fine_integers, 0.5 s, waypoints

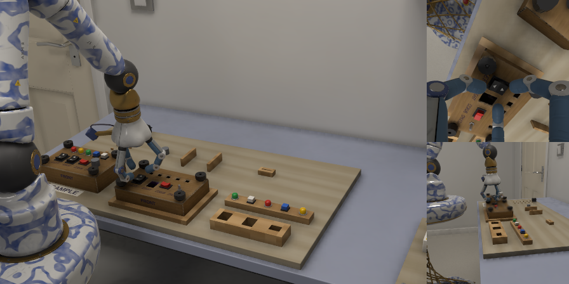R 388 -28 87, 5 1 -100, 100 0 5, 38, tips 0 -27 132, 24 13 133, -23 14 132. Base. Camera -592 -832 766, 77 46 -44, 48 -87 -7
38827,-2787,8699,21986,22091,659,3776,0,-2686,13225,2357,1335,13273,-2297,1362,13218,0,0,0

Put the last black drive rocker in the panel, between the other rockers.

38724,-2795,11794,22001,22079,644,3793,0,-2702,13228,2363,1349,13266,-2302,1376,13209,-2,-3,1
